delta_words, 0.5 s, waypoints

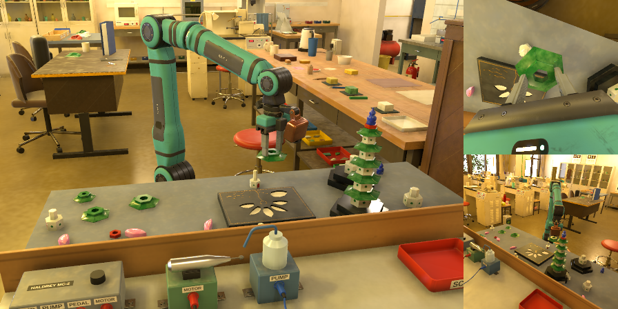R 132 486 1260, -1 100 0, 76 1 65, 53. Camera 619, 0 37 93, 100 0 0

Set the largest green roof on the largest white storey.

R right 221 up 15 away 22 tipaway 0 close 11
